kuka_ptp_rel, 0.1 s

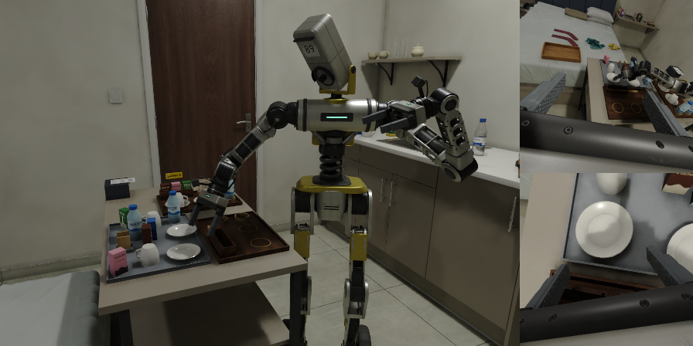R joints -12 44 9 116 -159 83 52, 387 -456 85, 39 -34 -85, -66 -75 0, 109. L joints 48 37 -15 117 -81 73 -13, 426 84 446, 24 -93 -29, -96 -27 7, 110. Torso joints 476. Base. Camera 1488 -104 587, -96 -13 -26, -13 99 -1

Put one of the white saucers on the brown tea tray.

R: PTP_REL {A1 0.75, A2 -0.61, A3 -1.22, A4 -2.84, A5 -0.82, A6 -2.38, A7 -0.40}
L: PTP_REL {A1 -0.05, A2 0.04, A3 0.06, A4 0.05, A5 0.04, A6 0.00, A7 -0.01}
